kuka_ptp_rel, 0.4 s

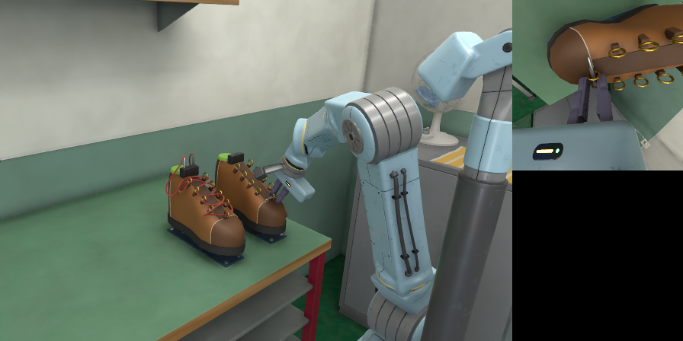R joints -80 18 -107 123 32 50 24, 463 -61 120, 48 0 -88, 88 1 48, 12. Torso joints 340. Base. Camera -193 708 563, 64 -68 -36, -71 -70 5

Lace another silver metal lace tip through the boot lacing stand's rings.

PTP_REL {A1 -4.49, A2 0.92, A3 -5.76, A4 -1.05, A5 -2.52, A6 3.40, A7 0.67}
GRIP(23.4)
SET_torso({t1 0.8})
